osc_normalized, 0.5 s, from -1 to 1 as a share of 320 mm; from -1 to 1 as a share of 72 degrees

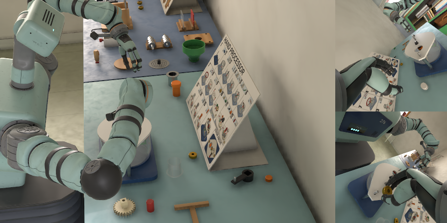R 371 -107 187, 2 0 -100, -21 98 0, 20, tips 13 20 104, 20 53 105, 5 53 105. L 414 236 207, 13 -22 -97, -49 84 -26, 40, tips 13 -13 105, 20 -66 106, 5 -66 106. Base. Camera 349 -1395 1082, 9 83 -55, 99 -13 -4

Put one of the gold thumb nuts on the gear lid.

[-0.018, -0.001, -0.031, -0.003, 0.006, 0.023, 0.87, 0.000, 0.000, 0.000, 0.000, 0.000, 0.000, 0.000, 0.000, 0.000, 0.000, 0.000, 0.000, 0.000, 0.000, 0.000, -0.01, 0.000, 0.000, 0.000, 0.000, 0.000, 0.000, 0.000, 0.000, 0.000, 0.000, 0.000, 0.000]
